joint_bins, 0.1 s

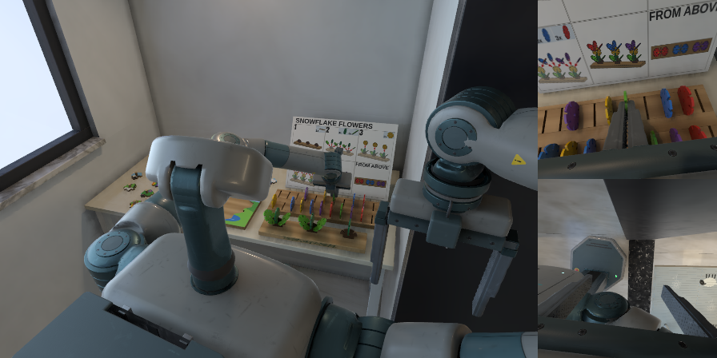R joints 6 123 59 139 -20 96 -110, 186 -278 421, 0 0 -100, 0 -100 0, 128. L joints 94 9 -113 66 -113 59 79, 861 55 62, 57 9 -82, 15 -99 0, 3. Torso joints 608. Base. Camera -216 -247 845, 74 40 -54, 44 -89 -5

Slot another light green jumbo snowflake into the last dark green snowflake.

128 128 128 128 128 128 128 255 132 137 130 145 126 125 140 1 128 128 128 128
